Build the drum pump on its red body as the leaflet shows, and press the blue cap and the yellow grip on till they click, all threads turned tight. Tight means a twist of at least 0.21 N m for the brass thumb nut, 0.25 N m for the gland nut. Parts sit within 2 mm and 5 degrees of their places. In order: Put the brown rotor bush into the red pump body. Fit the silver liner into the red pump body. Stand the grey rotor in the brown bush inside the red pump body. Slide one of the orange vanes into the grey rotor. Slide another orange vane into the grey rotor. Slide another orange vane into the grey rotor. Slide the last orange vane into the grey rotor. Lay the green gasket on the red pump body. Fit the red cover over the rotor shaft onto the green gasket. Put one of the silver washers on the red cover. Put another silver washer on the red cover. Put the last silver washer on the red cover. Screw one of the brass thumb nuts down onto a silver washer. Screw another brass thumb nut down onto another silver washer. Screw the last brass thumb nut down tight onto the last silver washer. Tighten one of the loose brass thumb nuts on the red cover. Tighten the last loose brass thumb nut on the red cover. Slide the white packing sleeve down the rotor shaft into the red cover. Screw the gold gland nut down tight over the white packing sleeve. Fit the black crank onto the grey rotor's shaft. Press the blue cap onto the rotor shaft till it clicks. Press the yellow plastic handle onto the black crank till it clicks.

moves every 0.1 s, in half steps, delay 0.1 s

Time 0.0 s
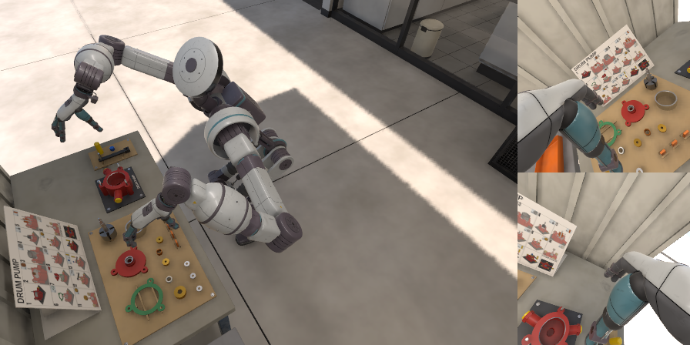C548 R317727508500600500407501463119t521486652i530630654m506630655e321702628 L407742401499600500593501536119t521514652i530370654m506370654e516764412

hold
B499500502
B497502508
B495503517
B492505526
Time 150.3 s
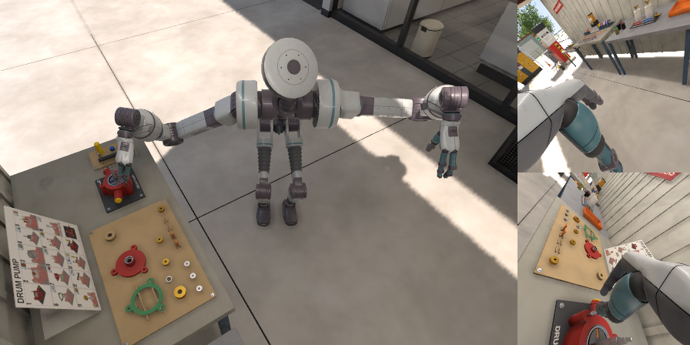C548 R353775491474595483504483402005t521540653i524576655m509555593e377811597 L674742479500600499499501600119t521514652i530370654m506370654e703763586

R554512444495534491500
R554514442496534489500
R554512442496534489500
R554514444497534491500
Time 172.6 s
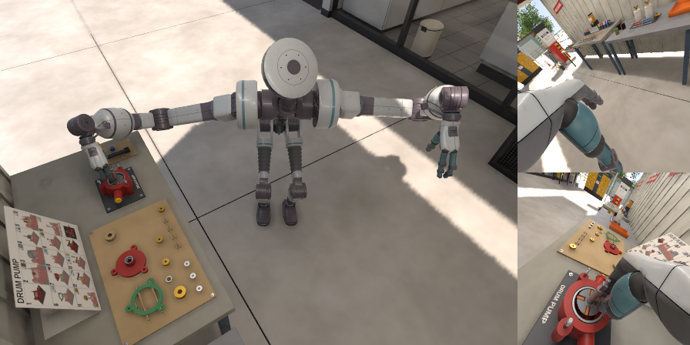C548 R328786500508600494539491408000t521546653i525567655m508556579e367788602 L674742479500600499499501600119t521514652i530370654m506370654e703763586

R502510502
R502506500
hold
R500500500
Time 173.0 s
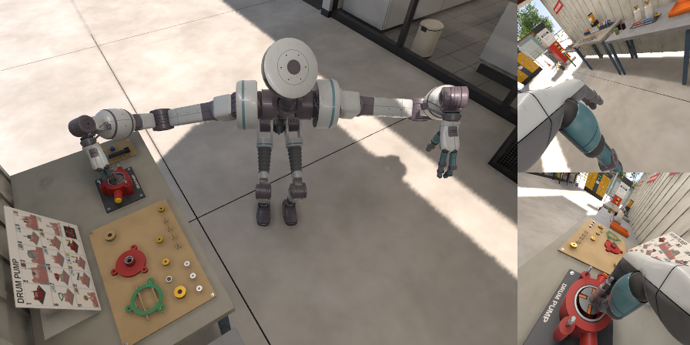C548 R328787500508600494539491408000t521546653i525567655m508556579e368789603 L674742479500600499499501600119t521514652i530370654m506370654e703763586

hold
hold
Rt503506498i501494498
Rt499500500i500499500
Rt500499500i500501500
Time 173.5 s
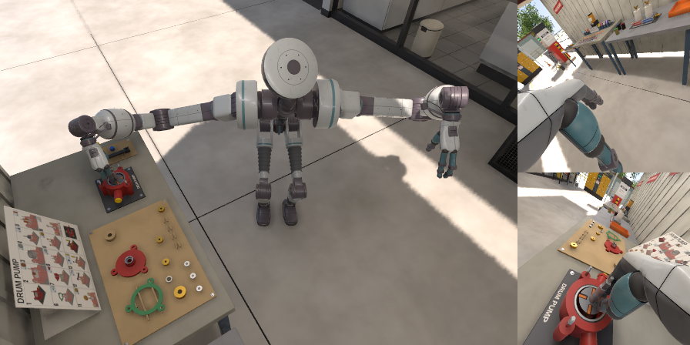C548 R328787500508600494539491408000t521546653i525567655m508556579e368789603 L674742479500600499499501600119t521514652i530370654m506370654e703763586

hold
Rt501499500i500501500
R500498500t501499500i500501500
R500484500t501495500i499505499m500500501
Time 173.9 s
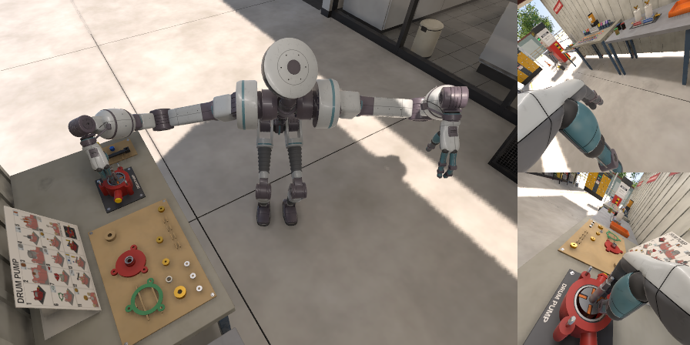C548 R328787500508600494539491408000t521544653i524569656m508556579e368789603 L674742479500600499499501600119t521514652i530370654m506370654e703763586

R500466500t501494500i499508499m500501504
R500448500t500495500i499507499m500499508
R500440500t500498500m500496507
R502444500t500501500i500501500m500498508
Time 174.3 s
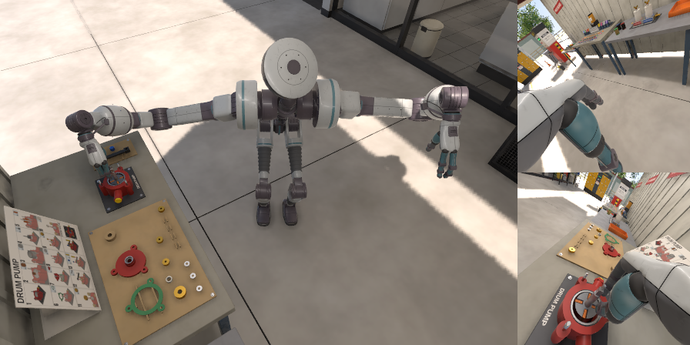C548 R328779500508600494539491408007t521539653i524576654m508555584e366786601 L674742479500600499499501600119t521514652i530370654m506370654e703763586

R500458500m500501504
R500476500m500502504
Rm500500503
Rm500500502
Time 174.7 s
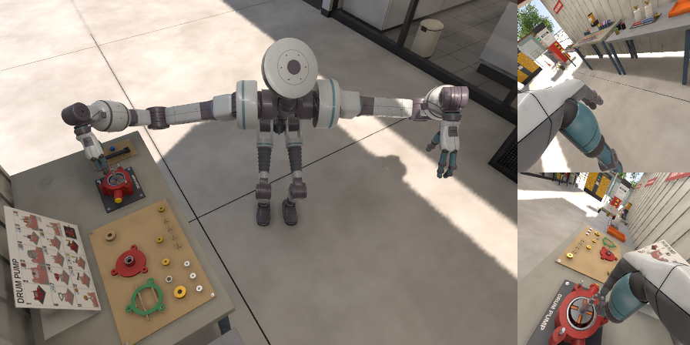C548 R328771500508600494539491408006t522540653i524576655m509555591e364782598 L674742479500600499499501600119t521514652i530370654m506370654e703763586

Rm500500502
Rm500500501
Rt518506500i499510502m500500506
Rt546526490i498547498m498514539
Rt560548472i507581481m496567562
Rt546565453i509582468m495621535
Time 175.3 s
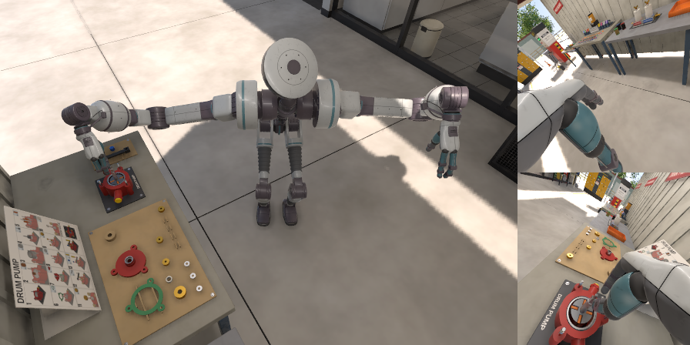C548 R328771500508600494539491408007t540545653i523590657m508554604e364782598 L674742479500600499499501600119t521514652i530370654m506370654e703763586

Rt508568445i511553470m499621494
Rt489546462i510524481m502574470
Rt492520482i506505496m503515490
Rt497499501i500493508m501491507
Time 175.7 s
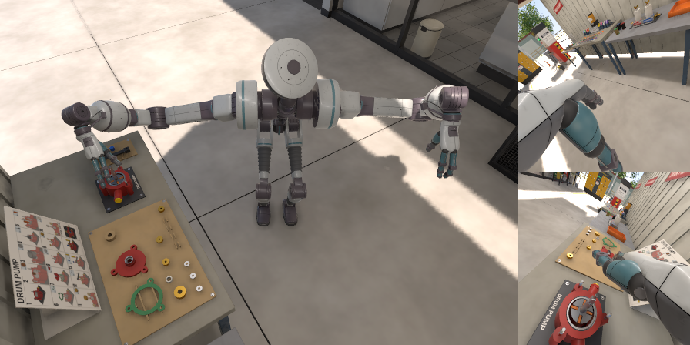C548 R328771500508600494539491408036t581621596i534672625m505683633e364782598 L674742479500600499499501600119t521514652i530370654m506370654e703763586

Rt499482513i490455530m499443526
Rt486465517i488415533m500392501
Rt471452511i493406521m502389462
Rt459449495i499429503m503427443
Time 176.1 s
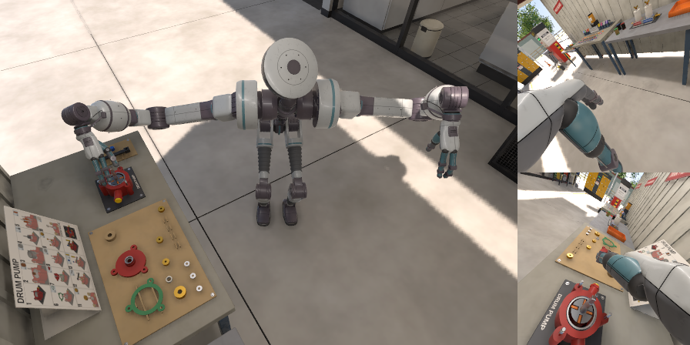C548 R328771500508600494539491408000t573610606i527633652m505627655e364782598 L674742479500600499499501600119t521514652i530370654m506370654e703763586

Rt467460491
Rt480478495m501495486
Rt490495494i501494498m500499492
R500496500500500502500t497498498i500494498m500500494
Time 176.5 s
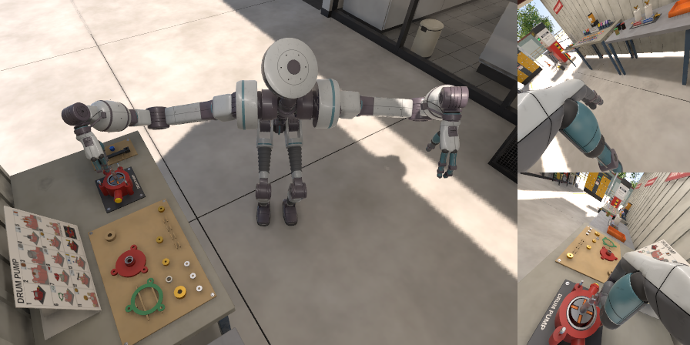C548 R328771500508600494539491408000t533556604i525565655m508554599e364782598 L674742479500600499499501600119t521514652i530370654m506370654e703763586

R502478502495502503500t498498498i500498499
R505456505491502507500t499498498i500501501
R507430507486502510500i500499500
R511414508482504511500i500497499e496490497
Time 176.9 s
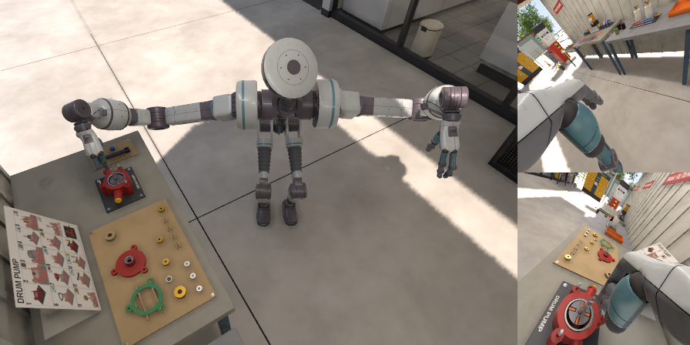C548 R328766501505599490538489408000t530555601i526561654m508554593e364782598 L674742479500600499499501600119t521514652i530370654m506370654e703763586

R514422511480504511500t500500499i500498499
R518446515480504513500i500499500
R518480515480506513500
R516514515482504511500
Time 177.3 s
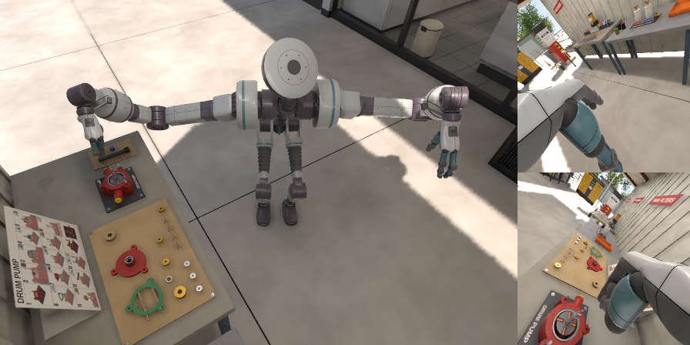C548 R331750502495597476537479409000t530555600i526559653m508554593e365783598 L674742479500600499499501600119t521514652i530370654m506370654e703763586

R518546515482504511500
R521568518480504511500i500499500
R523586518480504511500
R523596518482504511500i500499500
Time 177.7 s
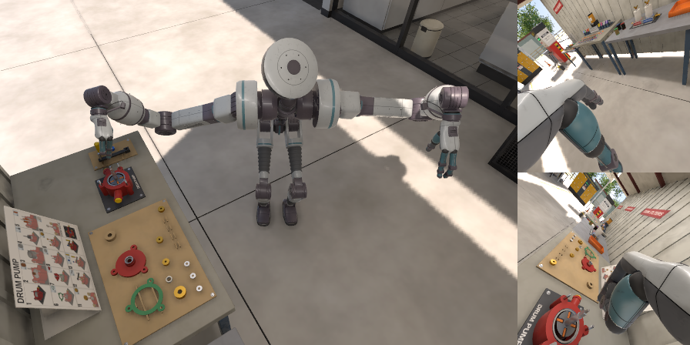C548 R335758505485592463536470412000t530555600i526560654m508554593e372799605 L674742479500600499499501600119t521514652i530370654m506370654e703763586

R520596515482502509500
R518586513482502509500
R513566510487502508500
R509544508491502505500
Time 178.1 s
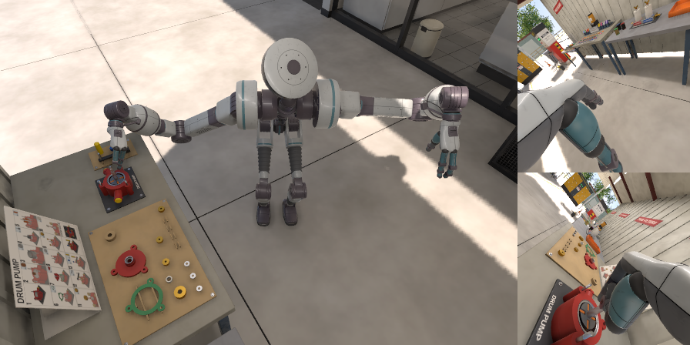C548 R339778508476584451536461415000t530554600i526559653m508554593e389821612 L674742479500600499499501600119t521514652i530370654m506370654e703763586

R504520503
hold
R500500500
hold
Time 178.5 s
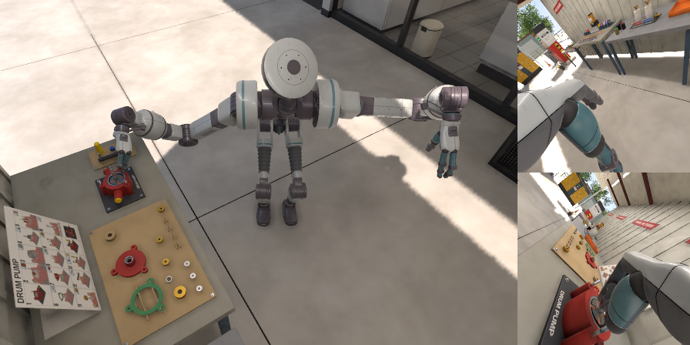C548 R340783509474581448536458417000t530554600i526559653m508554593e395827614 L674742479500600499499501600119t521514652i530370654m506370654e703763586

R500502500
R496508497
R493516495
R493520495
R495518495
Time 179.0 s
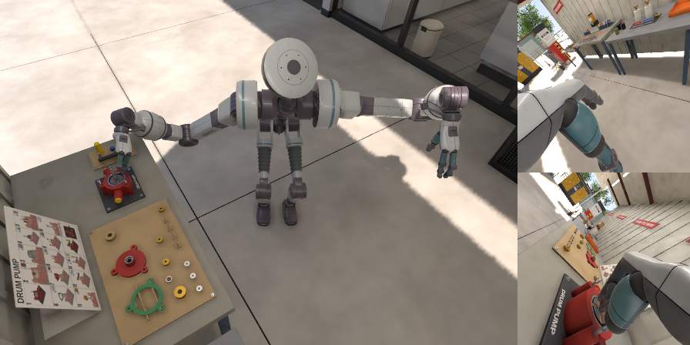C548 R339785508474582448536459417000t530554600i526559653m508554593e395828614 L674742479500600499499501600119t521514652i530370654m506370654e703763586

R496514497
R500512500
hold
R500502500
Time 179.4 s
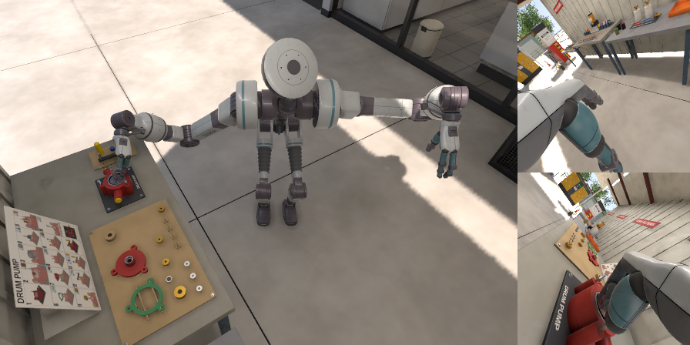C548 R339789508474581448536459417000t530554600i526559653m508554593e396829614 L674742479500600499499501600119t521514652i530370654m506370654e703763586

hold
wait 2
R500502500
R500506500
R500506500
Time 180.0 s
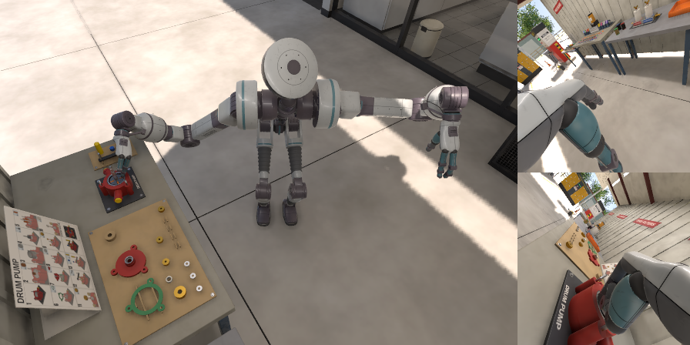C548 R339789508474581448536459417000t530554600i526559653m508554593e397829614 L674742479500600499499501600119t521514652i530370654m506370654e703763586

R500500500
hold
hold
hold
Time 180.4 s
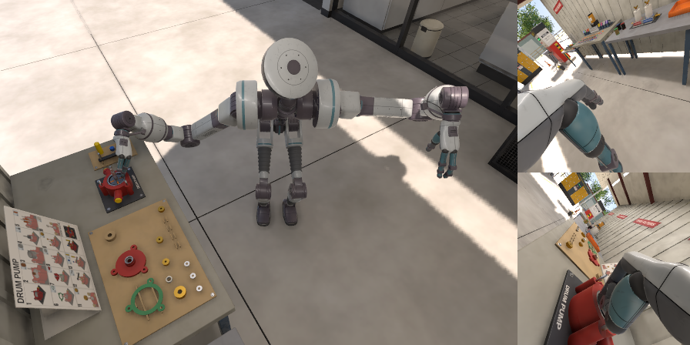C548 R339789508474581448536459417000t530554600i526559654m508554593e397829614 L674742479500600499499501600119t521514652i530370654m506370654e703763586

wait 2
R498502498i500499500
R496502497
R494502497
R494500497
R496498497
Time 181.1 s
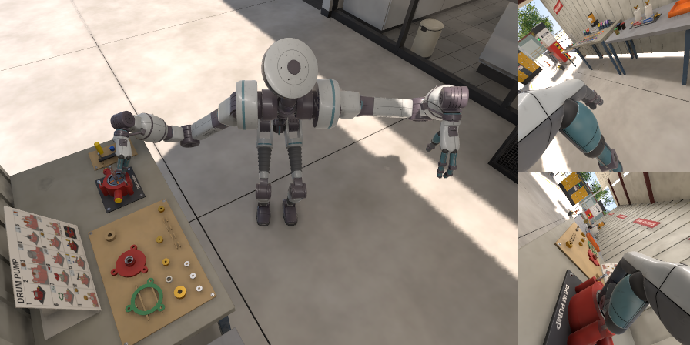C548 R338789508474581448536459417000t530554600i526560654m508554593e396829614 L674742479500600499499501600119t521514652i530370654m506370654e703763586

R498492500
R506480503i500501500
R515472509
R518470511
